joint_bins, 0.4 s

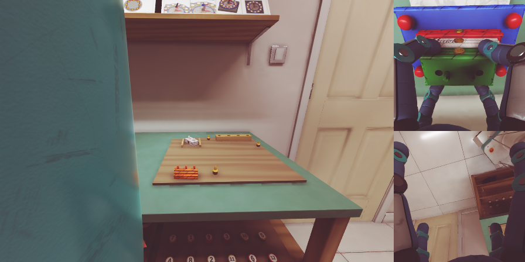R joints 20 146 6 100 -30 102 106, 273 -390 1247, 0 0 -100, 0 100 0, 126, tips 0 -73 123, 72 0 123, 0 72 123, -72 0 123. L joints 63 141 -109 79 131 -68 -50, 21 776 962, 1 0 -100, -97 -23 0, 60, tips 0 36 123, 36 0 123, 0 -37 123, -37 0 123. Torso joints 397. Base. Head 60 16. Camera 124 80 1036, 49 83 -27, 86 -51 0

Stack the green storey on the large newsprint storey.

128 128 128 128 128 128 128 255 128 128 128 128 128 128 128 128 128 128 128 128 126 130 134 128 127 123 129 146 128 136 129 137 128 129 128 119 129 119 128 129 128 128 128 128 128 128
